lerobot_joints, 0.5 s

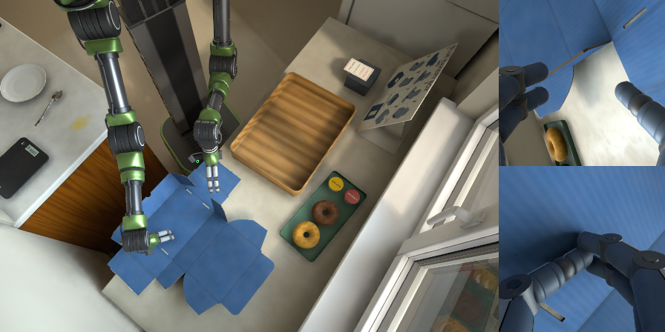R joints 26 42 41 -10 -87 -106, 614 -433 814, 0 54 -84, 21 83 52, 0, tips 0 0 142, 12 5 147, -12 9 146. L joints -41 20 89 -2 -97 11, 574 -175 918, 68 -39 -62, -54 30 -79, 56, tips 0 37 146, 12 -36 147, -12 -36 147. Torso joints 630. Base. Camera 999 -258 2120, -32 18 -93, 56 83 -3
{"right_j1.pos": 26.5, "right_j2.pos": 42.0, "right_j3.pos": 41.1, "right_j4.pos": -9.8, "right_j5.pos": -87.2, "right_j6.pos": -105.9, "right_grip.pos": 0, "right_thumb_x.pos": 0.0, "right_thumb_y.pos": 0.1, "right_thumb_z.pos": 141.8, "right_index_x.pos": 11.5, "right_index_y.pos": 5.1, "right_index_z.pos": 146.6, "right_middle_x.pos": -11.5, "right_middle_y.pos": 8.9, "right_middle_z.pos": 146.1, "left_j1.pos": -41.0, "left_j2.pos": 20.4, "left_j3.pos": 88.9, "left_j4.pos": -1.9, "left_j5.pos": -97.4, "left_j6.pos": 11.1, "left_grip.pos": 45, "left_thumb_x.pos": 0.0, "left_thumb_y.pos": 37.4, "left_thumb_z.pos": 145.8, "left_index_x.pos": 11.5, "left_index_y.pos": -35.9, "left_index_z.pos": 146.8, "left_middle_x.pos": -11.5, "left_middle_y.pos": -36.0, "left_middle_z.pos": 146.8, "t1.pos": 629.9, "forward.pos": 0.0, "left.pos": 0.0, "turn_left.pos": 0.0}

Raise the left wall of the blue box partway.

{"right_j1.pos": 26.2, "right_j2.pos": 41.6, "right_j3.pos": 40.9, "right_j4.pos": -10.5, "right_j5.pos": -87.8, "right_j6.pos": -105.7, "right_grip.pos": 0, "right_thumb_x.pos": 0.0, "right_thumb_y.pos": -1.8, "right_thumb_z.pos": 142.9, "right_index_x.pos": 11.5, "right_index_y.pos": 0.7, "right_index_z.pos": 144.6, "right_middle_x.pos": -11.5, "right_middle_y.pos": -0.2, "right_middle_z.pos": 144.7, "left_j1.pos": -34.4, "left_j2.pos": 26.1, "left_j3.pos": 70.8, "left_j4.pos": -1.5, "left_j5.pos": -91.8, "left_j6.pos": 16.3, "left_grip.pos": 52, "left_thumb_x.pos": 0.0, "left_thumb_y.pos": 41.9, "left_thumb_z.pos": 145.8, "left_index_x.pos": 11.5, "left_index_y.pos": -40.7, "left_index_z.pos": 146.8, "left_middle_x.pos": -11.5, "left_middle_y.pos": -40.7, "left_middle_z.pos": 146.8, "t1.pos": 629.2, "forward.pos": -0.1, "left.pos": 0.0, "turn_left.pos": 0.0}
